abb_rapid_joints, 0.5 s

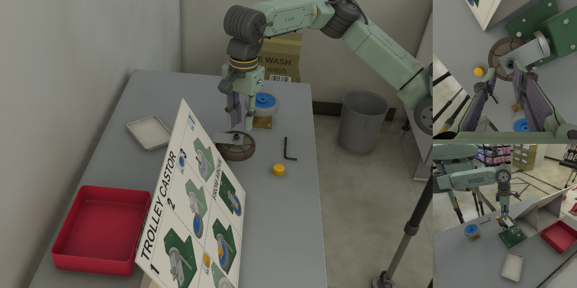R joints 33 115 -81 86 -61 99 -6, 723 145 974, -4 5 -100, 89 -45 -6, 27. Torso joints 563. Base. Camera 657 1069 1653, 10 -77 -63, -99 -16 3
MoveAbsJ [33.1,115.4,-80.7,85.8,-61.1,98.9,-5.7], vmax, fine, tool0;
g_MoveTo 27.0;
Set_torso [563.0];
Set_base [0.0,0.0,0.0];

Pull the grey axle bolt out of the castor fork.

MoveAbsJ [30.3,115.1,-82.0,84.4,-64.9,99.4,-1.6], vmax, fine, tool0;
Set_base [0.0,-0.1,0.0];
